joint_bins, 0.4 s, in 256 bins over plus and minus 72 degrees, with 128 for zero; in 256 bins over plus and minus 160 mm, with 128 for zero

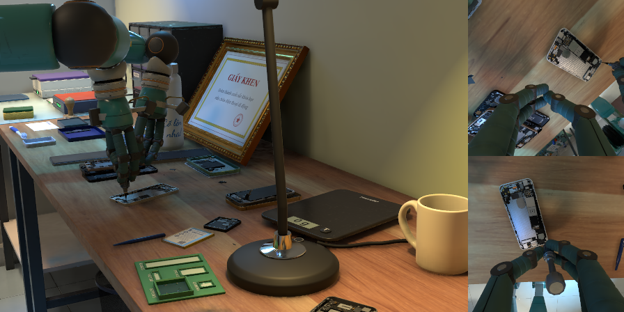R joints 108 53 -80 105 85 -85 161, 502 -108 62, 7 -8 -99, 8 -99 8, 3, tips 0 -10 144, 12 8 146, -12 12 145. L joints 108 27 -70 46 -81 95 -95, 581 20 56, -28 -12 -95, -70 -65 29, 0, tips 0 4 145, 12 -4 146, -12 -5 146. Torso joints 383. Base. Camera 172 -1256 391, 43 87 -25, 90 -45 -2

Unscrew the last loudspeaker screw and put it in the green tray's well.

128 128 128 128 128 128 128 0 128 126 129 128 129 128 128 129 129 128 128 128 128 128 128 128 0 128 128 128 128 128 128 128 128 128 128 128 128 128
